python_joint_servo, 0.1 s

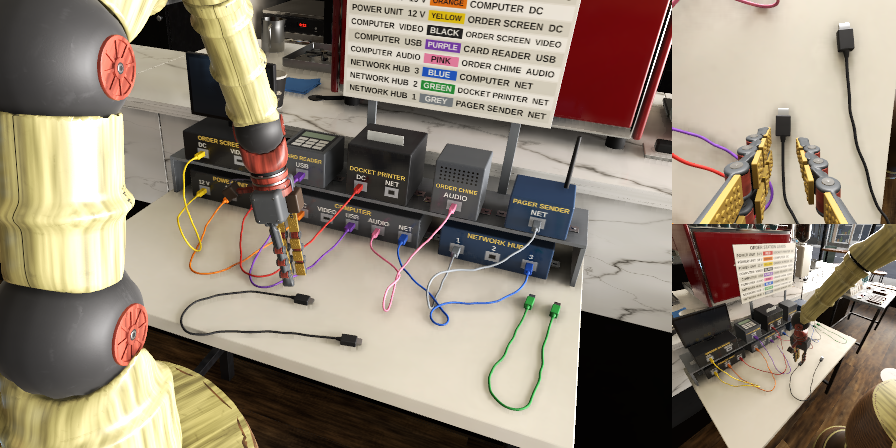R joints -32 14 36 98 -20 34 107, 485 228 68, 9 -16 -98, -85 -53 0, 26. Torso joints 172. Base. Camera -83 -434 682, 62 60 -51, 71 -70 3
arm.servo_j([-0.566, 0.237, 0.636, 1.714, -0.346, 0.585, 1.876])
arm.gripper.move(0.026)
torso.move(0.172)
base.move(0.000, 0.000, 0.000)

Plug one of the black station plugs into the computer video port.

arm.servo_j([-0.566, 0.247, 0.647, 1.706, -0.364, 0.572, 1.907])
